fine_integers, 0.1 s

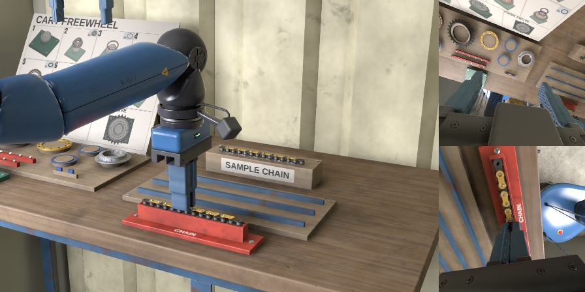R 362 -369 53, 0 0 -100, -99 17 0, 6. L 616 -68 294, 0 0 -100, 0 -100 0, 94. Base. Camera -433 -676 420, 91 29 -31, 30 -95 0
36233,-36856,5281,-20221,24002,-55,555,61607,-6756,29396,-31413,-4,3,9400,0,0,0

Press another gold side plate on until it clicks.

36212,-36846,4602,-20229,24027,-77,777,61602,-6715,29368,-31415,-4,3,9400,18,-5,0
